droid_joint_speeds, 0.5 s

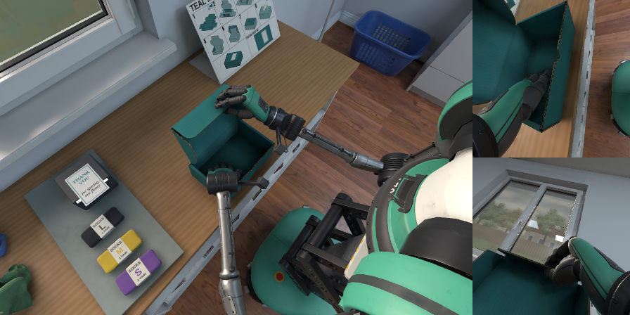R joints 5 0 -18 103 -41 10 52, 555 -3 1005, 83 49 -28, 31 1 95, 0, tips 14 37 124, 21 49 124, 5 51 125, -13 52 123, -27 51 110. L joints 27 37 -42 108 43 -77 -4, 418 126 795, -17 22 -96, -64 71 27, 32, tips 55 -104 74, 27 -144 97, 4 -157 97, -18 -145 97, -40 -123 85. Torso joints 283. Base. Camera 248 317 1545, 27 -37 -89, -77 -64 3

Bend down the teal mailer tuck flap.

[-0.02, -0.05, 0.04, -0.03, -0.01, 0.08, -0.05, 1.00, 0.003, 0.004, -0.001, 0.001, 0.004, 0.001, 0.000, 0.000, 0.000, -0.001, 0.003, 0.001, -0.003, 0.001, 0.001, 0.00, 0.00, 0.00, 0.00, 0.00, 0.00, 0.00, 0.82, 0.000, 0.000, 0.000, 0.000, 0.000, 0.000, 0.000, 0.000, 0.000, 0.000, 0.000, 0.000, 0.000, 0.000, 0.000, 0.000, 0.000, 0.000, 0.000]
